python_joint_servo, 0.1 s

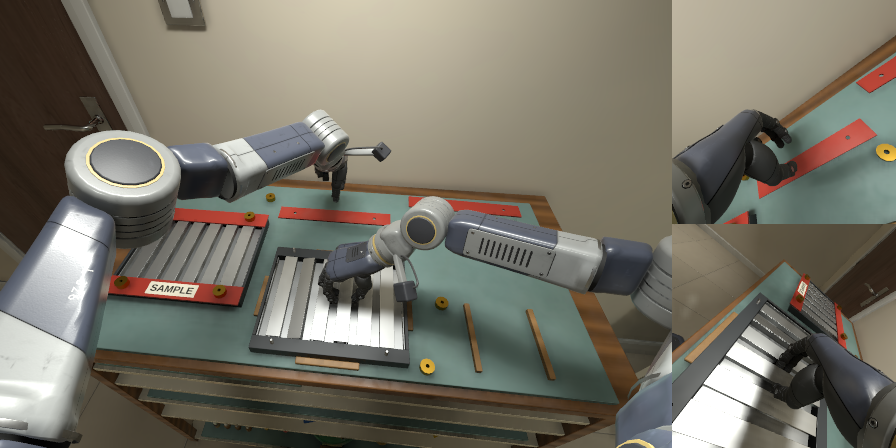R joints 43 76 -100 95 95 -47 -32, 449 -51 902, 0 3 -100, 21 98 2, 22, tips 15 28 124, 24 64 126, 6 65 125, -11 42 56, -22 42 51. L joints -8 94 -117 36 89 -47 43, 697 -56 957, 0 1 -100, -98 18 0, 28, tips 15 -25 125, 24 -68 126, 7 -69 126, -10 -40 66, -21 -39 59. Torso joints 594. Base. Camera 115 -7 1456, 69 -5 -72, -8 -100 0
right.servo_j([0.750, 1.330, -1.744, 1.665, 1.654, -0.827, -0.556])
right.gripper.move(0.022)
right.move_thumb(0.015, 0.028, 0.124)
right.move_index(0.024, 0.064, 0.126)
right.move_middle(0.006, 0.065, 0.125)
right.move_ring(-0.011, 0.042, 0.056)
right.move_little(-0.022, 0.042, 0.051)
left.servo_j([-0.147, 1.632, -2.044, 0.637, 1.553, -0.828, 0.756])
left.gripper.move(0.028)
left.move_thumb(0.015, -0.025, 0.125)
left.move_index(0.024, -0.068, 0.126)
left.move_middle(0.007, -0.069, 0.126)
left.move_ring(-0.010, -0.040, 0.066)
left.move_little(-0.021, -0.039, 0.059)
torso.move(0.594)
base.move(0.000, 0.000, 0.000)

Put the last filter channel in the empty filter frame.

right.servo_j([0.750, 1.331, -1.743, 1.666, 1.654, -0.827, -0.556])
right.gripper.move(0.007)
right.move_thumb(0.015, 0.037, 0.122)
right.move_index(0.023, 0.059, 0.124)
right.move_middle(0.006, 0.061, 0.124)
right.move_ring(-0.011, 0.043, 0.056)
right.move_little(-0.021, 0.041, 0.051)
left.move_thumb(0.015, -0.024, 0.125)
left.move_middle(0.007, -0.068, 0.126)
left.move_ring(-0.010, -0.040, 0.065)
left.move_little(-0.021, -0.039, 0.060)
